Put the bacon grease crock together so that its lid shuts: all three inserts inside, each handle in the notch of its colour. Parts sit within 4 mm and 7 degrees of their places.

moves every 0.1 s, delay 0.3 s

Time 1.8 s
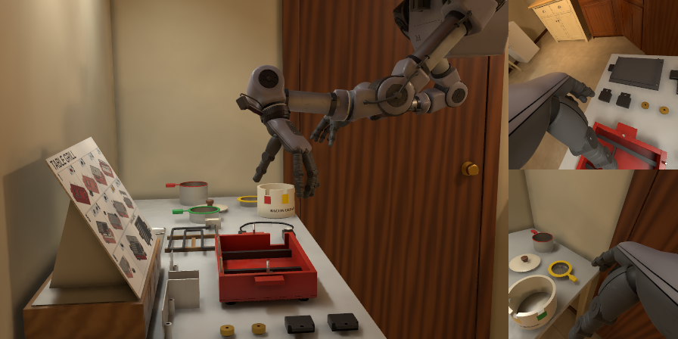C509 R560551754457590490461491592096t515488623i526605624m505606625r484606622l460602603e671509751 L512551539476597496422483560096t515512623i526395624m505394625r484394622l460398603e579508586

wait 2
Rr501490501l500498501
Rr504458494l505476507
Rr505436467l511447495
Rr504447447l512439468
Rr501475456l508459453
Rr500495477l502487464
Rr500499493l499501484
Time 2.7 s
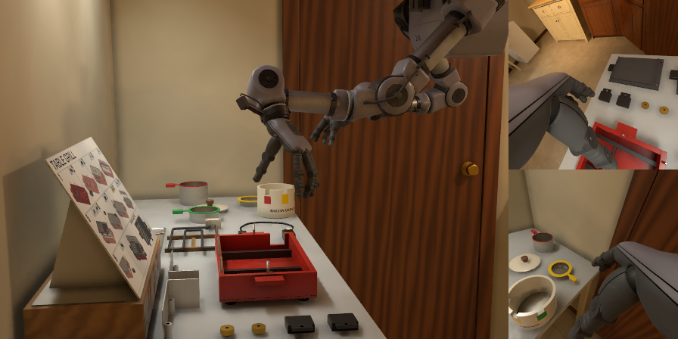C509 R560551754457590490461491592096t515488623i526605624m505606625r487565615l466577610e671509751 L512551539476597496422483560096t515512623i526395624m505394625r484394622l460398603e579508586

Rr500500494l500501494
Rl500500496 B500499503
B501495510
B501490521
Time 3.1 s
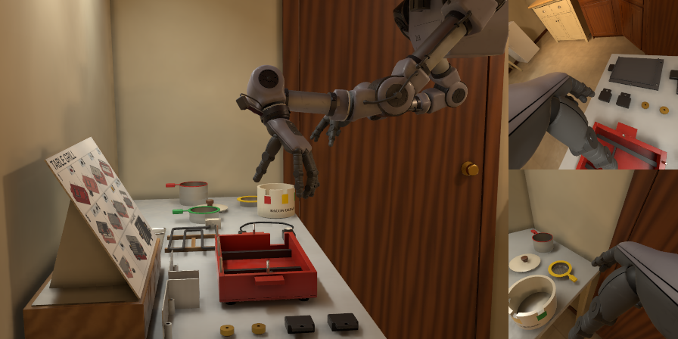C509 R560551754457590490461491592096t515488623i526605624m505606625r489539571l473537565e671509751 L512551539476597496422483560096t515512623i526395624m505394625r484394622l460398603e579508586

B502484532
B503479542
B504474551
B505470560
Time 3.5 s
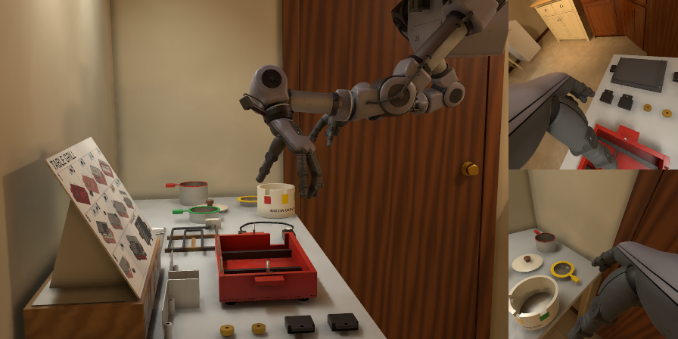C509 R557551754458590489459491591096t515488623i526605624m505606625r489540566l473537560e668509753 L514551538476597495420483558096t515512623i526395624m505394625r484394622l460398603e580508587

B505466569
B506463575
B507461578
B508459582
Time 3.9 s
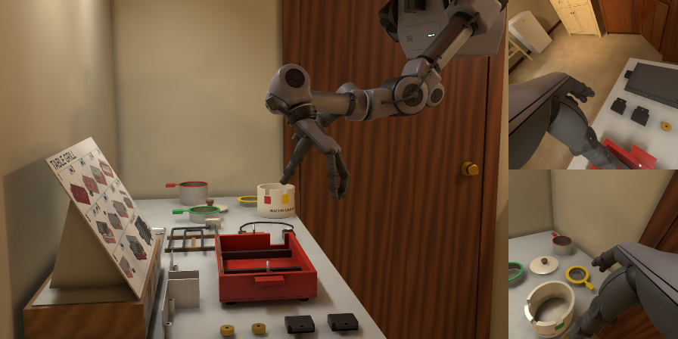C509 R544551751459590485449491585096t515488623i526605624m505606625r489540566l473537560e652509765 L527551532476597493414483548096t515512623i526395624m505394625r484394622l460398603e588508588

B508458585
B507459584
B508458585
B508459583
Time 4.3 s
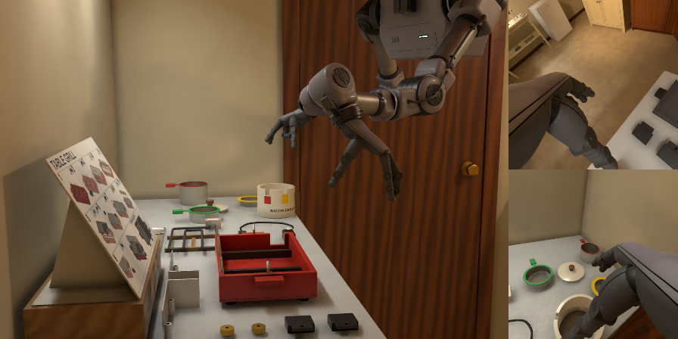C509 R522551743463590476431491572096t515488623i526605624m505606625r489540566l473537560e623510780 L552551525478597488406483528096t515512623i526395624m505394625r484394622l460398603e600508594

B507461578
B506463574
B505466569
B505470561
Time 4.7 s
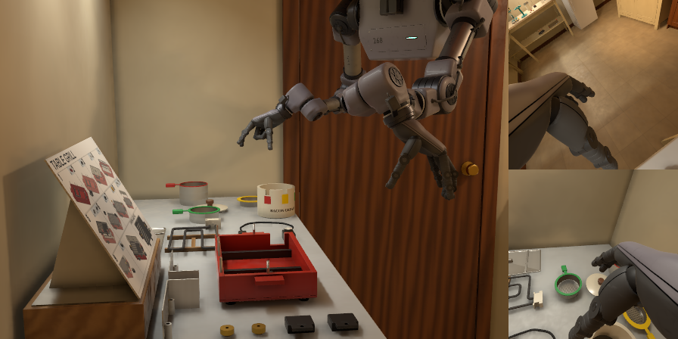C509 R497551727471590467415491551096t515488623i526605624m505606625r489540566l473537560e589509789 L584551525482597483402482502096t515512623i526395624m505394625r484394622l460398603e611508602

B504474553
B503479543
B502484532
B502490521
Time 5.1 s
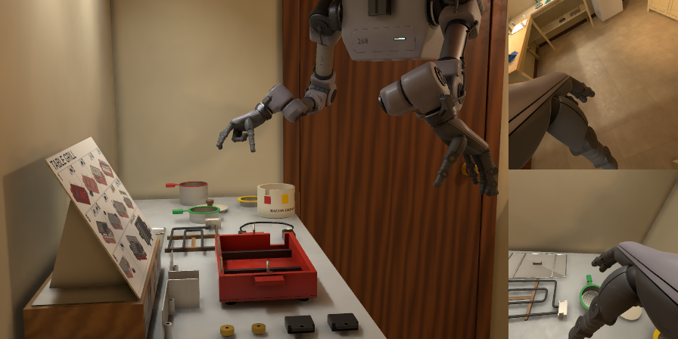C509 R482551710478590462406491534096t515488623i526605624m505606625r489540566l473537560e560509790 L608551530486597479403483483096t515512623i526395624m505394625r484394622l460398603e619508611

B501495510
hold
hold
hold
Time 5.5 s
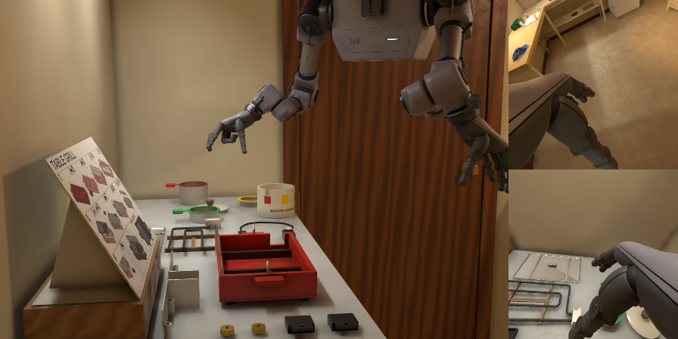C509 R476551701482590460403491524096t515488623i526605624m505606625r489540566l473537560e545509788 L619551534488597478405483473096t515512623i526395624m505394625r484394622l460398603e622508616

hold
R496502505500502500500t500502501i500498501m500498500
R492505512501505500500t500505501i499495501m500494500
R485509522501510500500t500509501i499491501m500491500
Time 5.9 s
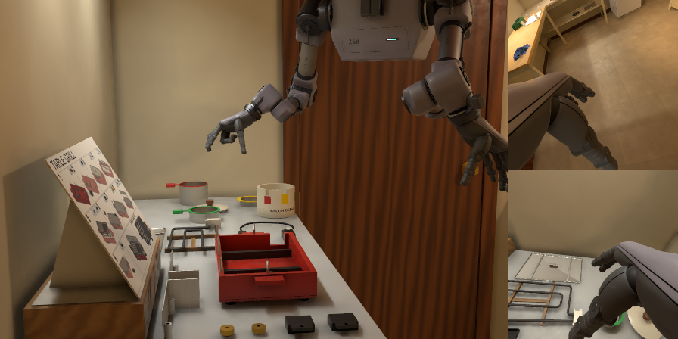C509 R476551701482590460403491524096t515488623i526605624m505606625r489540566l473537560e545509788 L619551534489597478405483473096t515512623i526395624m505394625r484394622l460398603e622508616

R480512530502513500500t500510501i499490500m500489500
R473516539502517501500t500511500i499490500m500489500
R468518546502520501500t500511500i499490500m500489500
R466519550502521501500t500511500i499490500m500489500
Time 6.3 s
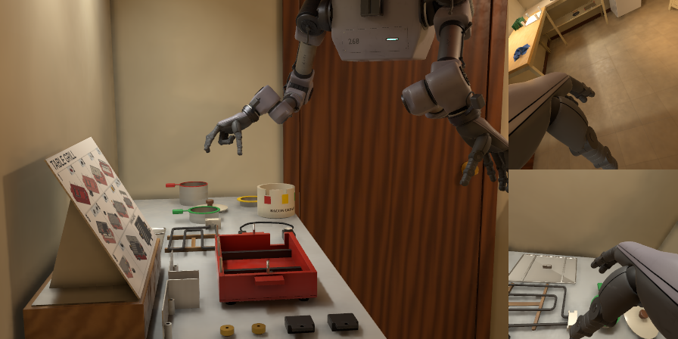C509 R473553705480590462405491530093t515493624i525600626m505601625r489540566l473537560e540506791 L619551534489597478405483473096t515512623i526395624m505394625r484394622l460398603e622508616

R466518550502521500500t500511500i499489500m500489500
R466518551502521500500t500512500i499489500m500489500
R466518552501521500500t500503500i500499500m500499500
R466517553501521500500t501514498i500494499m500493498r500501498l500500498
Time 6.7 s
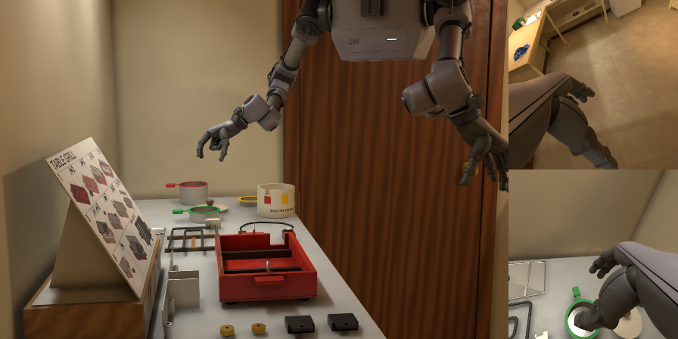C509 R460560723470591471416490553066t515506624i524587626m505587625r489540566l473537560e524495796 L619551534489597478405483473096t515512623i526395624m505394625r484394622l460398603e622508616

R466515553502521499500t500499500i500498500m500498500r500501500l500501500
R465514554502521498500t500502500i500495500m500495500r500500501
R465513555501521498500t500503500i500497500r500500501l500500501
R467513555500521497500t501519496i499491498m500492498r500500498l500500498
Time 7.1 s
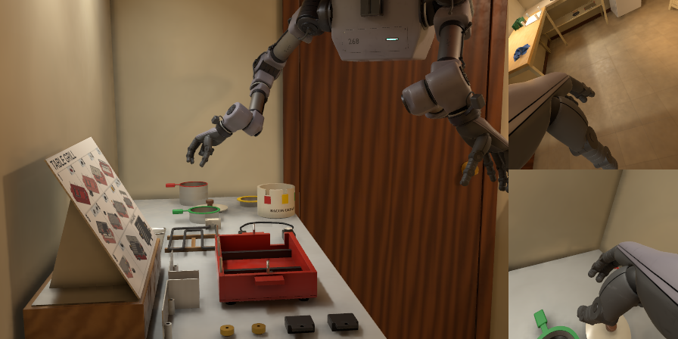C509 R446568745463591481435489575049t515516624i523579625m505580625r489540566l473537559e511484796 L619551534489597478405483473096t515512623i526395624m505394625r484394622l460398603e622508616

R469512556499521496500t500501500i500499500m500499500r500499500l500499500
R471511556497520496500t499496501r500500501
R473511557495520497500l500500501
R478512549495517498500
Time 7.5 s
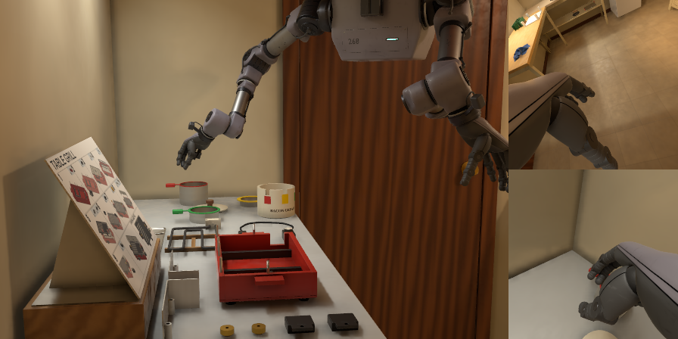C509 R433573765462592492456489589040t516520624i523574625m505575625r489540566l473538560e501479793 L619551534489597478405483473096t515512623i526395624m505394625r484394622l460398603e622508616

R484515538495513499500i500501500
R491517522497508499500
R497516508
R501511500
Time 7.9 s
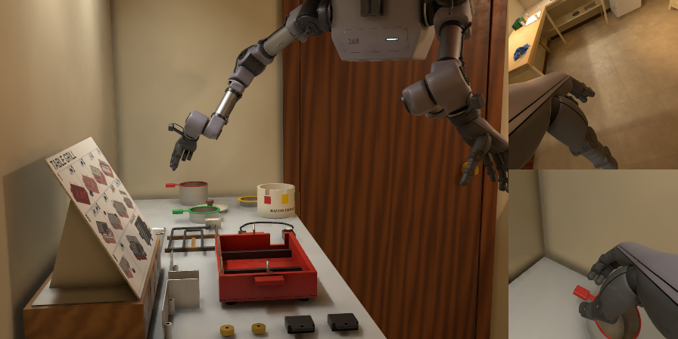C509 R420578790465594498485497599039t515520624i523574625m505574625r489540566l473538559e498481790 L619551534489597478405483473096t515512623i526395624m505394625r484394622l460398603e622508616

hold
hold
hold
hold
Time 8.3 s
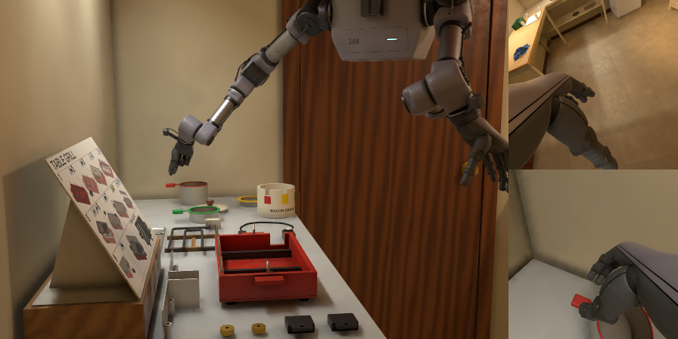C509 R418584796466594497492500600040t515520625i523574625m505574625r489540567l473538559e501490786 L619551534489597478405483473096t515512623i526395624m505394625r484394622l460398603e622508616

hold
R498509500t500501500
R496518500t501507499i500497500m500498500r500500499
R497523498t500502500i500499500m500499500
R496522499t500504500i500498500m500499500
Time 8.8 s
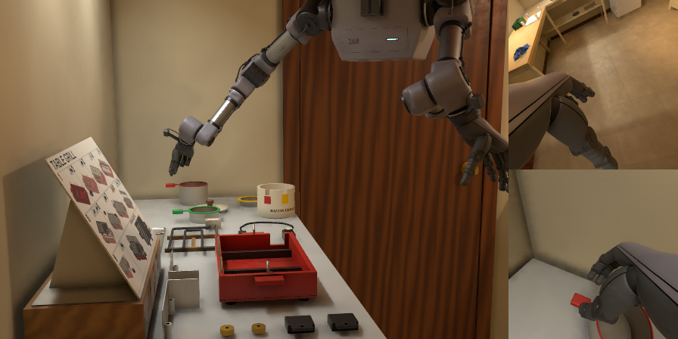C509 R418584796466594498492500600040t515520625i523574625m505574625r489540567l473538559e501490786 L619551534489597478405483473096t515512623i526395624m505394625r484394622l460398603e622508616

R497519500t501514497i499493499m500493498r500500498l500500498
R498514499t500502500i500497500m500497500r500500501l500500501
R499509499t500503500i500495500m500496500r500500501l500500501
Rt499494501i500497500m500498501l500500501
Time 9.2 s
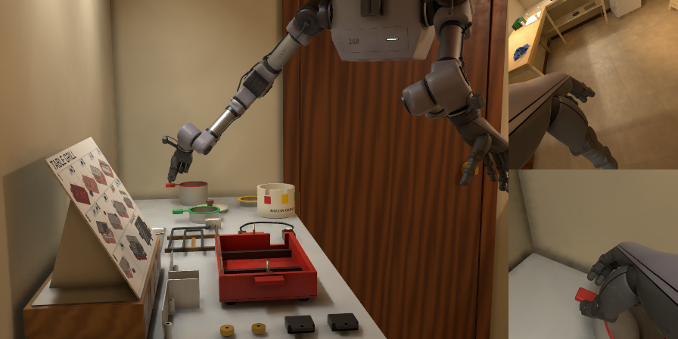C509 R416592796466594497492500600035t515523624i523573625m505573625r489540566l473538559e503501777 L619551534489597478405483473096t515512623i526395624m505394625r484394622l460398603e622508616

R500501501i500496500m500496501
Ri500495500m500496500
Rm500495500
Ri500495500m500495500
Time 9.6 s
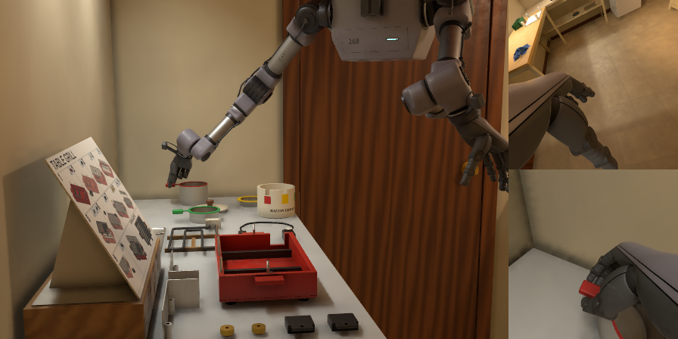C509 R416596795466594498492500600025t515528624i522567625m505568625r489540566l473538560e503506771 L619551534489597478405483473096t515512623i526395624m505394625r484394622l460398603e622508616

Ri500495500m500495500
Ri500495500m500495500
Ri500495500m500495500
Rt500502500i500498500m500499500
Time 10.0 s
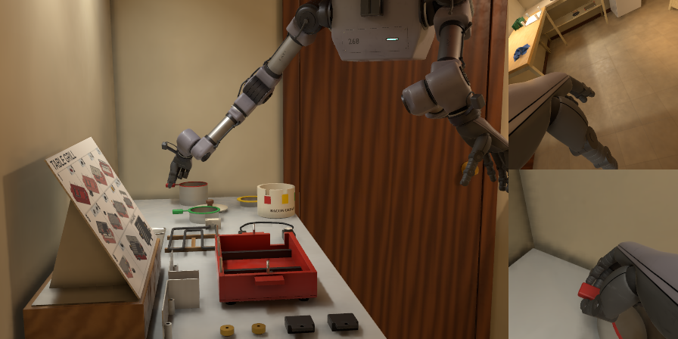C509 R416596796466594498492500600023t515525624i522563625m505563625r489540566l473538560e503506771 L619551534489597478405483473096t515512623i526395624m505394625r484394622l460398603e622508616

Rt502517496i499494497m500494497r500500498l500500499
R499495500t503530490i499488495m500489494r500500497l500500497
R499488500t504537485i499483492m500484491
R502480497500498500500t504535486r500500497
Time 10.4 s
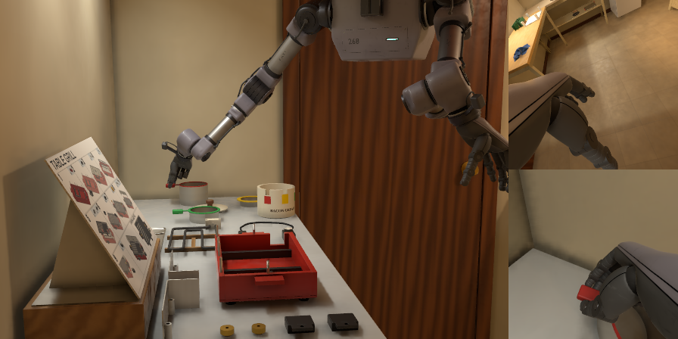C509 R416596796466594498492500600020t515524624i521558626m505559626r489540566l473538560e503506771 L619551534489597478405483473096t515512623i526395624m505394625r484394622l460398603e622508616

R508476491501495499500i498481492m500483491r500500497l500500498
R522481478502490496500t505535486m500482491l500500498
R536488465503485494500r500500497l500500498
R546494459503483494500l500500498
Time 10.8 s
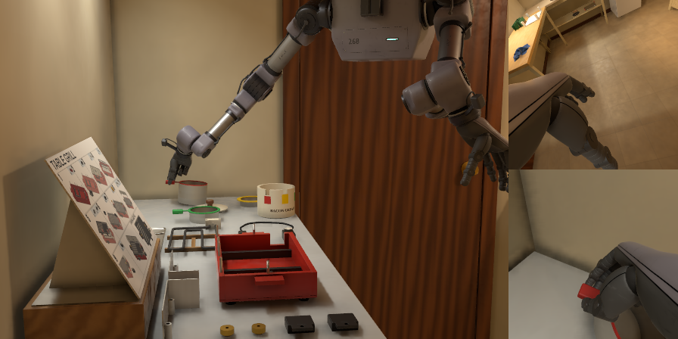C509 R416592795466594497491500600016t514528624i521558625m505559625r489540563l473538557e503501777 L619551534489597478405483473096t515512623i526395624m505394625r484394622l460398603e622508616

R550494458503481494500
R551490457502480496500r500501497l500501498
R549487458501480497500
R550483457500479498500
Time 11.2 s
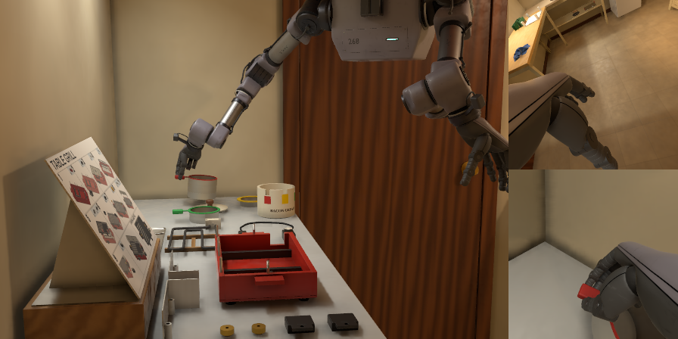C509 R429586783472596496474496596016t514527624i521558625m505559626r489540560l473538554e505489790 L619551534489597478405483473096t515512623i526395624m505394625r484394622l460398603e622508616

R549480457499479498500m500482490r500501499l500501498
R549477458499480498500
R549476459500480499500
R550475461500480499500
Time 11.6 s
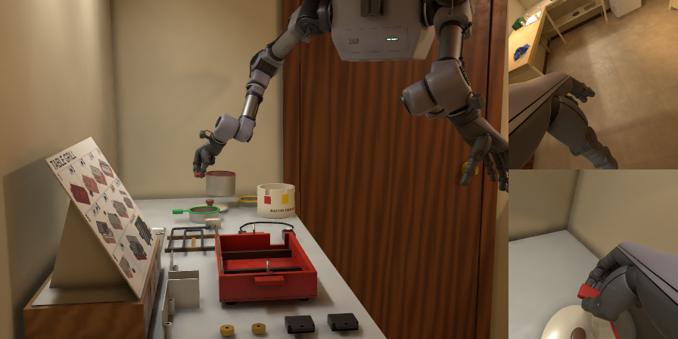C509 R449581766477597491448495585016t514527624i521558625m505558626r488541557l473539553e510482798 L619551534489597478405483473096t515512623i526395624m505394625r484394622l460398603e622508616

R551476462500482499500
R550479465499484499500
R552483465497486499500
R552488467497488500500
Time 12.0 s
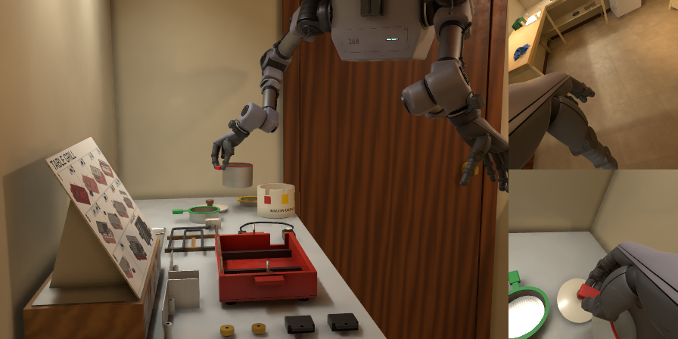C509 R467572751481597486429496570016t514527624i521558625m505558626r488542556l472539551e521481803 L619551534489597478405483473096t515512623i526395624m505394625r484394622l460398603e622508616

R547492469497492500500
R542497471498494499500
R533501476499496499500
R522507485
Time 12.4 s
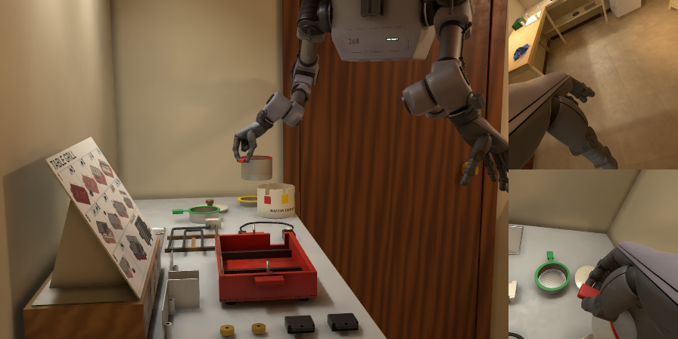C509 R490564736486597480414498552016t514527624i521558625m505558626r488542556l472539551e554493801 L619551534489597478405483473096t515512623i526395624m505394625r484394622l460398603e622508616

R514510491500499499500
R506508497
hold
hold
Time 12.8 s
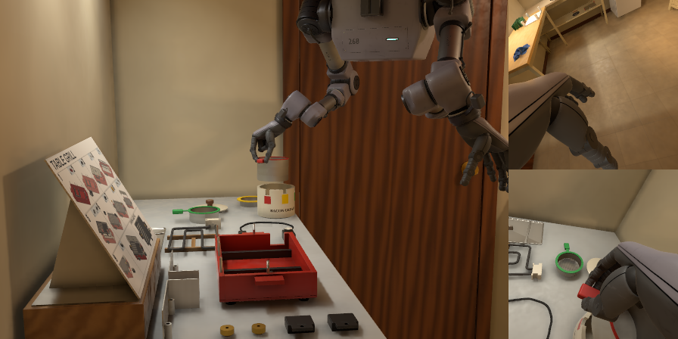C509 R505564726488597478412499547016t514527624i521558625m505558626r488542556l472539551e586501785 L619551534489597478405483473096t515512623i526395624m505394625r484394622l460398603e622508616

hold
R498504501503502499500
R497508501505504499500
R497510500504504499500
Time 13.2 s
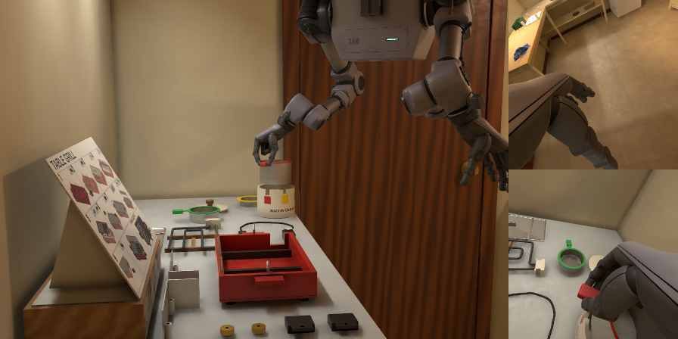C509 R506566725488597478411500546016t514527624i521558625m505558626r488542556l472539551e588501783 L619551534489597478405483473096t515512623i526395624m505394625r484394622l460398603e622508616

R500509500t506535485m500482489r500501499l500501500
R500511501
R500514500
R500521500
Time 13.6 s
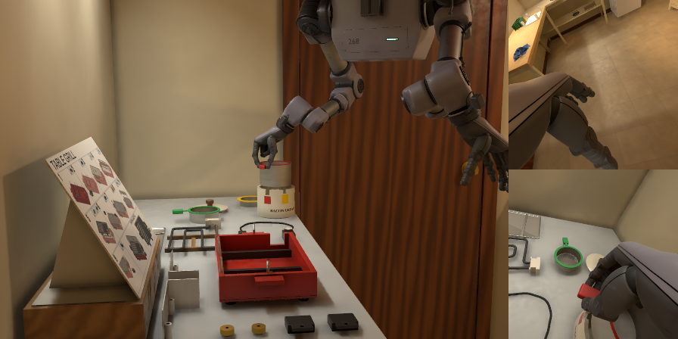C509 R505568725488598482413499550016t514527624i521558625m505558626r488542556l472539551e587504780 L619551534489597478405483473096t515512623i526395624m505394625r484394622l460398603e622508616

R500527500
R500531500
R500531500
R500528500
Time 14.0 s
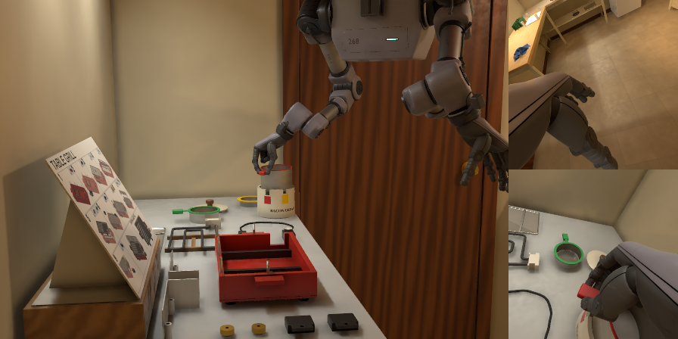C509 R505575725488598483413499550016t515527624i521558625m505558625r488543555l472540551e585506779 L619551534489597478405483473096t515512623i526395624m505394625r484394622l460398603e622508616

R500524501
R500518500
R501513500
R500508500
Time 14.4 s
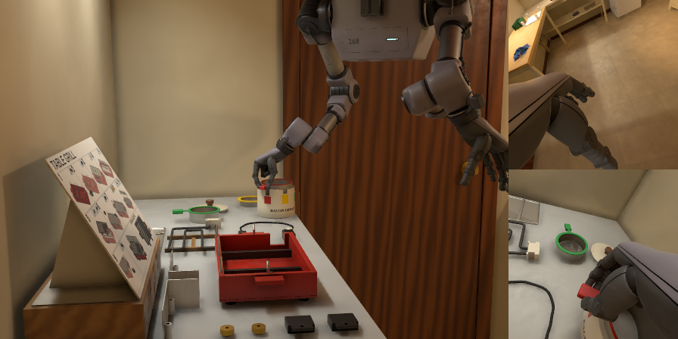C509 R505587725488598483413498550016t515527624i521558625m505558625r488543555l472540551e582509778 L619551534489597478405483473096t515512623i526395624m505394625r484394622l460398603e622508616

R500506501
R500503500
hold
hold
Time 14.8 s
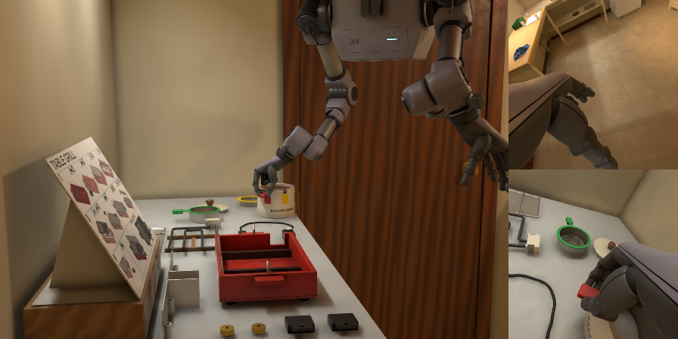C509 R505593725488598483413499550016t515527624i521558625m505558625r488543555l472540551e581511777 L619551534489597478405483473096t515512623i526395624m505394625r484394622l460398603e622508616

Rt503527491i499486495m500486493
Rt501510498i500495499m500495498
Rt500499500i500501500m500501500
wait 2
Rt500500499i500501500m500501500
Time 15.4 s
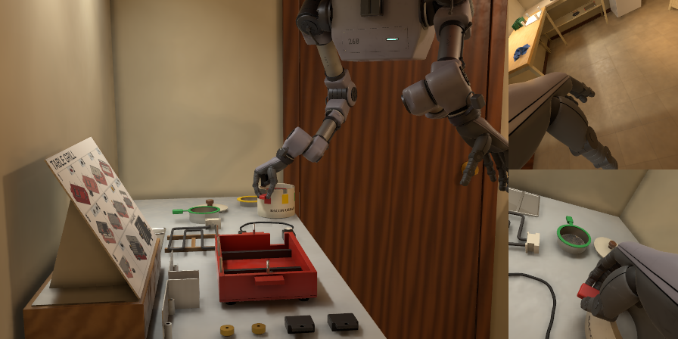C509 R505594725488598483413499550017t515527624i521558625m505558626r488543555l472540551e580511776 L619551534489597478405483473096t515512623i526395624m505394625r484394622l460398603e622508616

Rt500498500i500503500m500503500
Rt500495500i501509500m500509500r500499503l500499502
Rt500494500i501510499m500510499r500497506l500499504
Rt500498500i501508500r500498507l500499504
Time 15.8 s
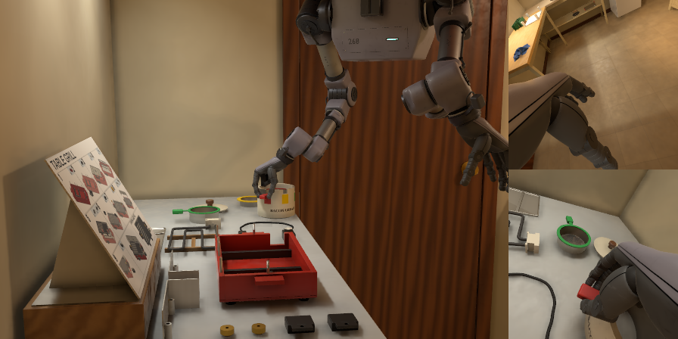C509 R505594725489598483413499550021t515525624i522560625m505560626r488543555l472540551e580511776 L619551534489597478405483473096t515512623i526395624m505394625r484394622l460398603e622508616

Rt500501500m500503500r500498506l500499505
Rt500503500r500499505l500499504
Rt500503500l500499504
Rr500500502
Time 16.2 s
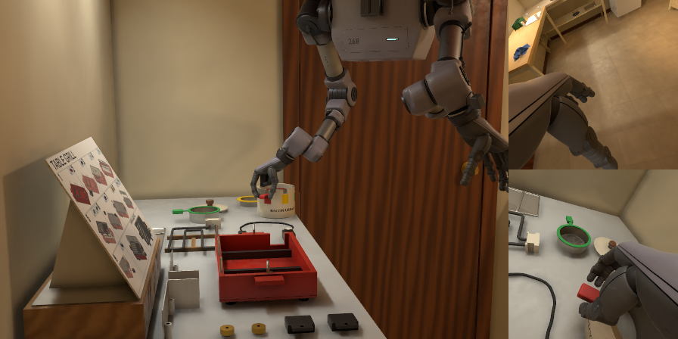C509 R505594725489598483413499550035t515520624i523570625m505570625r489541562l473539555e580511776 L619551534489597478405483473096t515512623i526395624m505394625r484394622l460398603e622508616

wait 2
R499494500t500496500i500503500m500504500
R497487500500499500500
R489481502500494500500i500503500
R480479505499487500500
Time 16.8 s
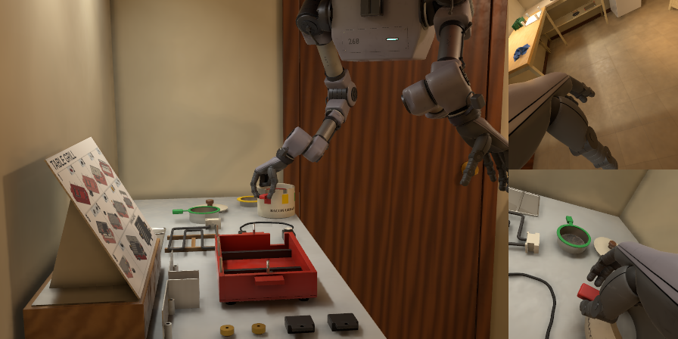C509 R505594725489598483413499550032t515523624i523571625m505570625r489540566l473538559e580511776 L619551534489597478405483473096t515512623i526395624m505394625r484394622l460398603e622508616

R469484509499479500500
R463491510499474499500
R461496508500471498500
R462497505501470497500
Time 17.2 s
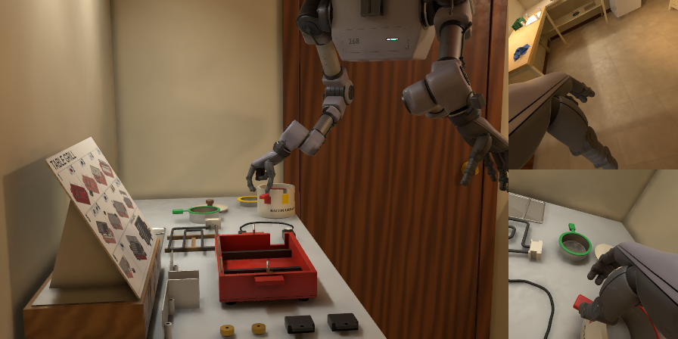C509 R501587726490598481410499543040t515519624i523574625m505574625r489540566l473538559e576508782 L619551534489597478405483473096t515512623i526395624m505394625r484394622l460398603e622508616

R463498502503469498500
R464498500505469500500
R466499497507470503500
R467500495509469506500
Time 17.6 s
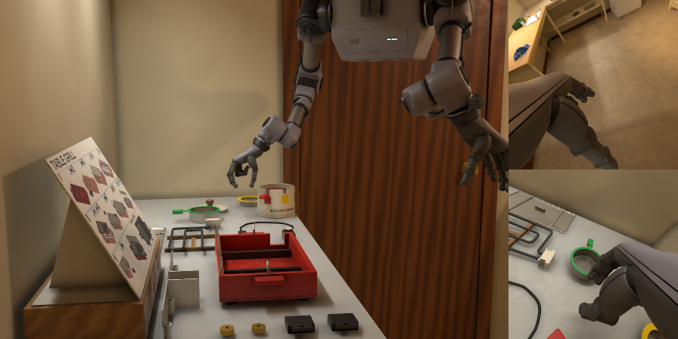C509 R487585729501598479400502504040t515519624i523574625m505574625r489540566l473538559e548497799 L619551534489597478405483473096t515512623i526395624m505394625r484394622l460398603e622508616

R470501494509470508500
R473502494509471510500
R473502495509472511500
R473501494508472511500
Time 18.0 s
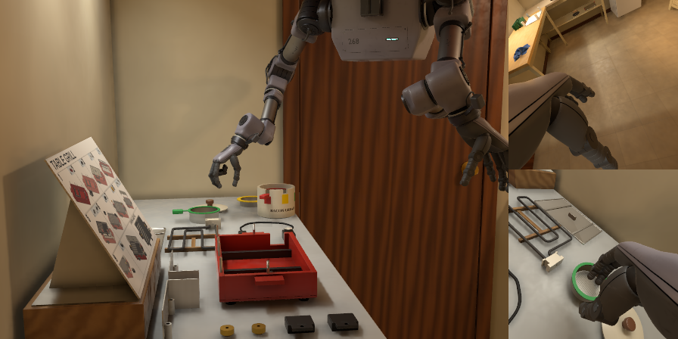C509 R472585728505599491408500461040t515519624i523574625m505574625r489540566l473538559e523488800 L619551534489597478405483473096t515512623i526395624m505394625r484394622l460398603e622508616

R473500494507472511500
R473501495507471511500
R474502495507471512500
R474502496507471512500
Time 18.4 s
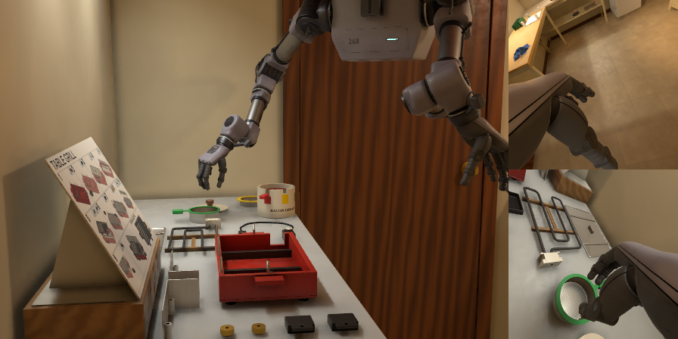C509 R461585727491600502431496427040t515519624i523574625m505574625r489540566l473538559e515487797 L619551534489597478405483473096t515512623i526395624m505394625r484394622l460398603e622508616

R473504496506469513500
R472506497505469514500
R475511497504472513500
R478516498502476512500
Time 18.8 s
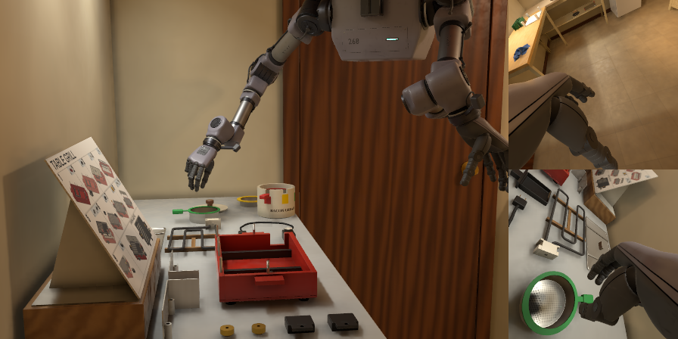C509 R451586725475597505463496407040t515519624i523574625m505574625r489540566l473538559e509489792 L619551534489597478405483473096t515512623i526395624m505394625r484394622l460398603e622508616

R486518498501484507500
R493518498
R498511499501498500500
hold
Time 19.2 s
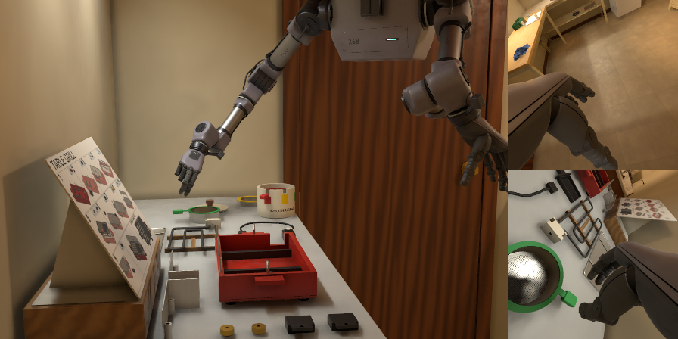C509 R438589723455589496508499400040t515519624i523574625m505574625r489540566l473538559e507497785 L619551534489597478405483473096t515512623i526395624m505394625r484394622l460398603e622508616

R500500501500500500500
hold
R500500500
R499501500t500502500i500498500m500498500
